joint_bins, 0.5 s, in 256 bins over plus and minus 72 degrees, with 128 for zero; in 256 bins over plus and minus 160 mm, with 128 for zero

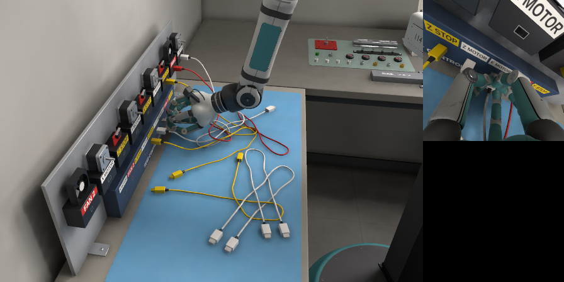R joints 25 76 91 -7 -50 114, 712 -282 54, 85 -30 -44, -46 -82 -34, 8, tips 0 -11 142, 6 -2 138, 7 8 141, -2 15 143, -12 -12 143. Torso joints 896. Camera 723 708 688, -10 -80 -59, -99 14 -1

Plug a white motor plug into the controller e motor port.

128 129 126 128 130 128 0 128 131 125 123 130 123 126 124 123 130 124 122 133 130 122 128
